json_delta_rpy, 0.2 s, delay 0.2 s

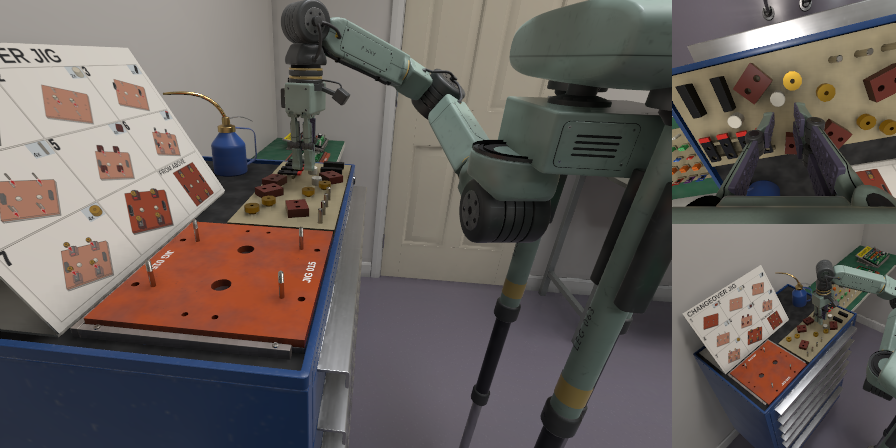R 586 -125 68, 0 1 -100, 21 98 0, 24. Base. Camera 448 582 260, 9 -90 -43, -99 -11 3

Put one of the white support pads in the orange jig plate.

{"arm": {"position": {"x": -2.2, "y": -1.6, "z": 0.1}, "rotation": {"roll": -0.4, "pitch": 0.2, "yaw": -1.9}}}
